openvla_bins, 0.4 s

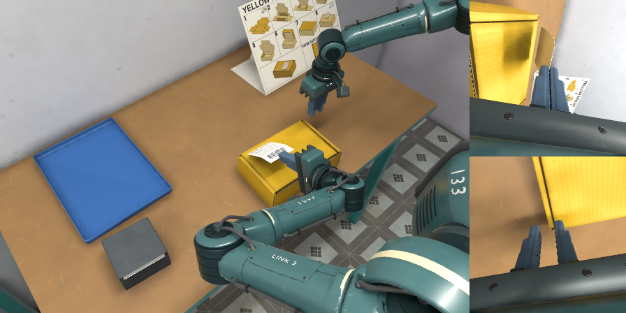R 225 -133 1046, -1 62 79, -81 46 -37, 20. L 123 2 922, -53 -35 77, -22 -82 -53, 0. Base. Camera 879, -1 -63 -78

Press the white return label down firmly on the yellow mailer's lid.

91 156 118 128 128 128 45 172 123 164 130 126 128 0 128 128 128
